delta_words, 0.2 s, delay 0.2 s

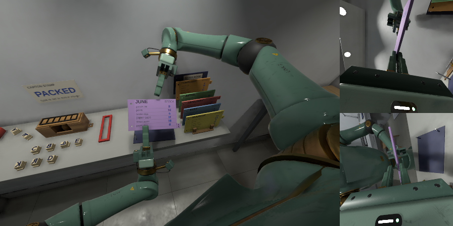R -45 284 383, -26 63 -73, -17 71 68, 18. L -89 372 281, -4 -68 73, -17 73 66, 4. Base. Head -33 46. Camera 513, 0 72 70, 100 0 0

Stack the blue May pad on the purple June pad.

R right 57 down 9 away 19 tipaway 12 ccw 1 tipleft 1 L left 4 down 16 away 4 tipnear 10 tipright 3 close 4 B500500500
